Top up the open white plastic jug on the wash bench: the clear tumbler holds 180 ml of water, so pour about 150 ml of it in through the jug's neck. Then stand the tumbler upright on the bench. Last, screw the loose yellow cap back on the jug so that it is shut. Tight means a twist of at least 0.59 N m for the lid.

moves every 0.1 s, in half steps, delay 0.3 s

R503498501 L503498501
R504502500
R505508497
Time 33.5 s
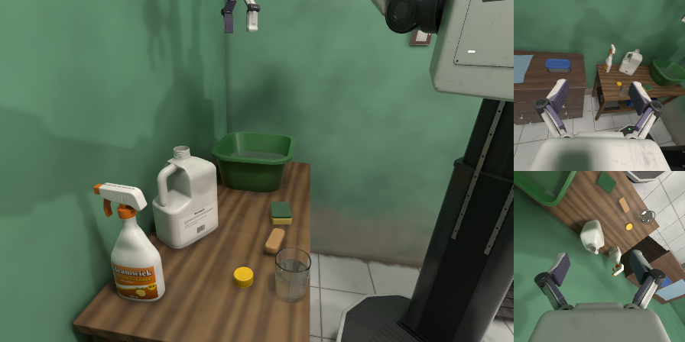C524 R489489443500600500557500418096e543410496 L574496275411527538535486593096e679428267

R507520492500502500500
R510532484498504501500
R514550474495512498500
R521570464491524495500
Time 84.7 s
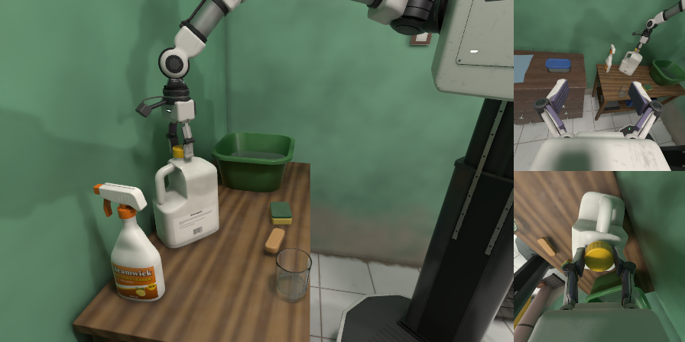C524 R450561430500600500420500561046e505453445 L575496275411527538535486593096e679427267

R501498502
hold
hold
hold
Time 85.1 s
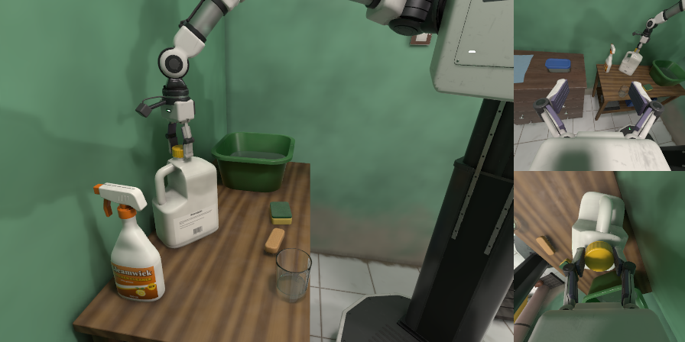C524 R450561430500600500420500560046e505452446 L575496275411527538535486593096e680428267

hold
R503498501
hold
hold
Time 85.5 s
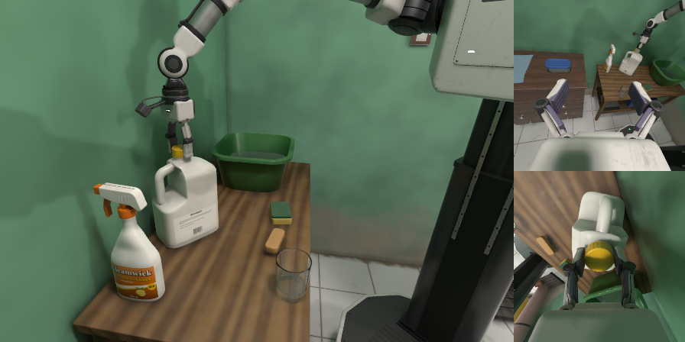C524 R450561430500600500420500560046e505452446 L574496275411527538535486593096e680428267

hold
R501498502500500500518
hold
hold
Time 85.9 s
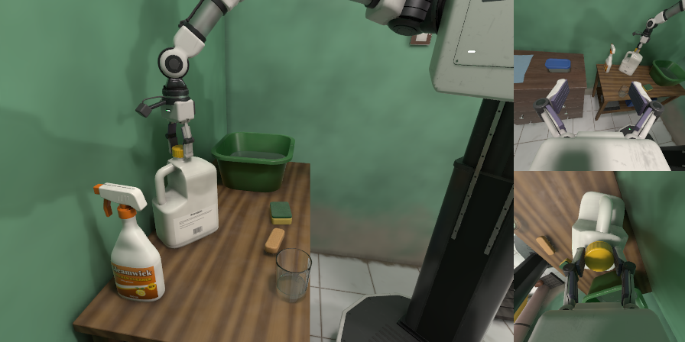C524 R450561430500600500420500560046e505452446 L574496275411527538535486593096e680428267

hold
R503494501
R503482501
R505462502500500500532
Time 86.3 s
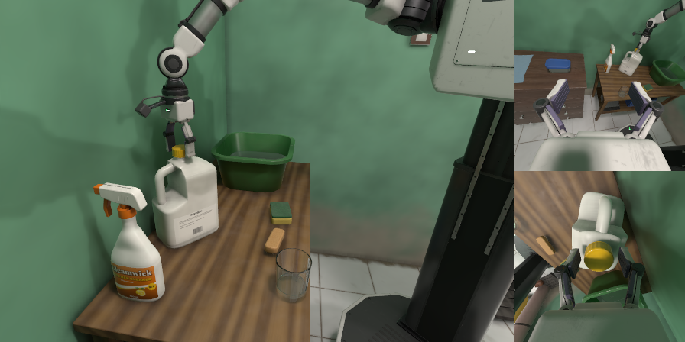C524 R450561430500600500420500560064e505452446 L574496275411527538535486593096e680428267

R511438504
R522424505
R541424508
R557432509
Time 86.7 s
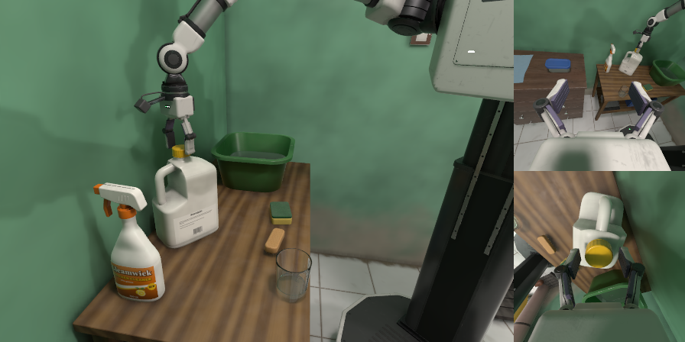C524 R450558430500600500420500559067e506449447 L574496275411527538535486593096e680428267

R562446511
R558460511
R544472509
R529484506
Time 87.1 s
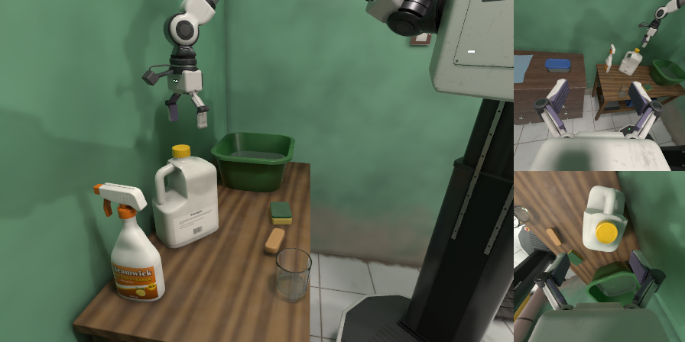C524 R457542431499600500420499559096e511434455 L574496275411527538535486593096e680428267

R515492504
hold
hold
hold
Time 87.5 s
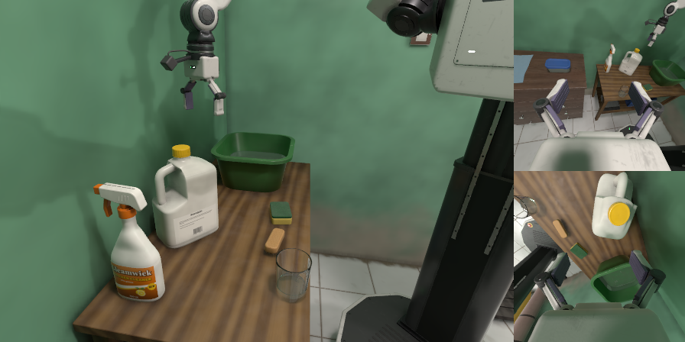C524 R467536432499600500420499559096e515427463 L575496275411527538535486593096e679428267

hold
hold
hold
hold
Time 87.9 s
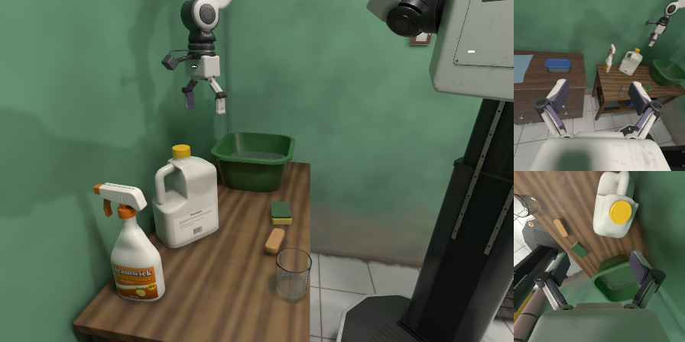C524 R467536432500600500420500560096e516426463 L574496275411527538535486593096e679428267

hold
hold
hold
hold
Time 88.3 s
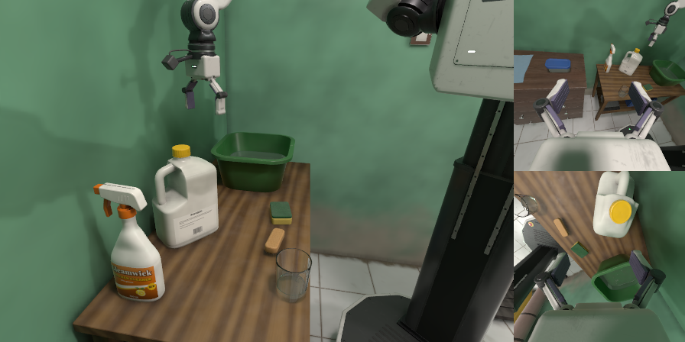C524 R467536432500600500420500560096e515426463 L574496275411527538535486593096e679428267

hold
hold
hold
hold
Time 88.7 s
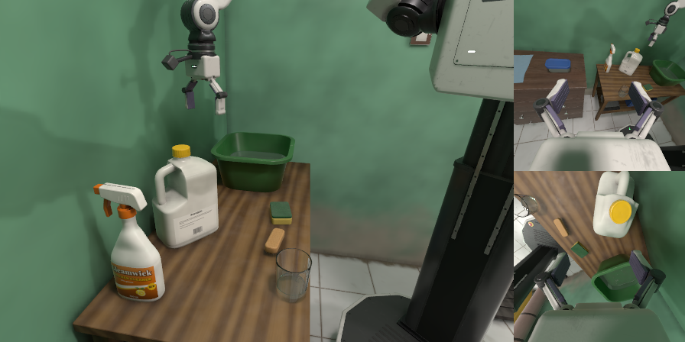C524 R467536432500600500420500560096e515426463 L574496275411527538535486593096e679428267

hold
hold
hold
hold
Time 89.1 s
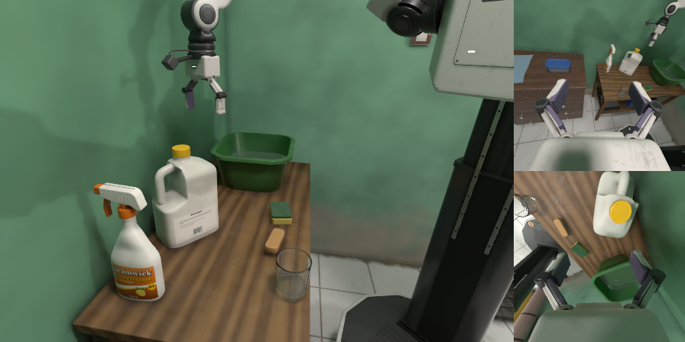C524 R467536432500600500420500560096e515426463 L574496275411527538535486593096e679428267

done
